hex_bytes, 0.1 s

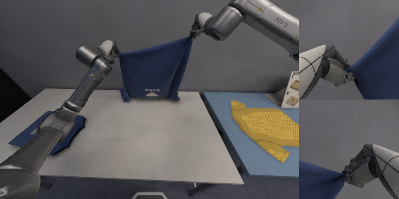R 236 116 655, 1 69 72, -1 -72 69, 0, tips 17 39 135, 26 52 135, 7 56 138, -11 51 131. L -197 231 674, 18 70 69, -17 72 -67, 0, tips 18 -44 134, 26 -55 136, 6 -53 136, -11 -51 131. Base. Head 0 42. Camera 650, 0 67 74, 100 0 0

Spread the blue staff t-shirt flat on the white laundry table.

8067427FF83180F7EFFFF8008008008008008008008008008008008008238B28087D7808804FFF800800800800800800800800800800800800800800800800800
